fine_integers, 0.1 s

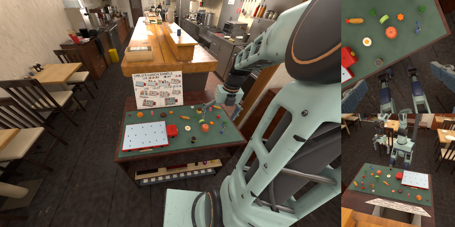R 426 -72 261, 0 0 -100, 0 -100 0, 138. Base. Camera 1 142 707, 70 6 -71, 8 -100 0
42640,-7189,26069,31414,-1,-5,13800,0,0,0

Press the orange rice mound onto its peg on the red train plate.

42642,-7197,26066,31419,-4,-2,13799,2159,2553,0
